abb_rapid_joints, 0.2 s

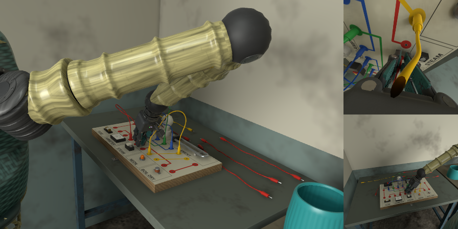R joints 134 57 26 131 -88 -24 -1, 592 -209 64, 26 47 -84, -88 48 0, 11. Torso joints 575. Base. Camera -364 -817 566, 85 42 -33, 46 -89 5
MoveAbsJ [133.7,57.3,25.5,131.3,-88.3,-24.3,-0.7], vmax, fine, tool0;
g_MoveTo 10.5;
Set_torso [574.7];
Set_base [0.0,0.0,0.0];

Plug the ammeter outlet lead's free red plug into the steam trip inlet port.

MoveAbsJ [133.4,56.7,25.5,131.2,-89.0,-24.2,0.1], vmax, fine, tool0;
g_MoveTo 20.7;
Set_base [-0.1,0.0,0.0];
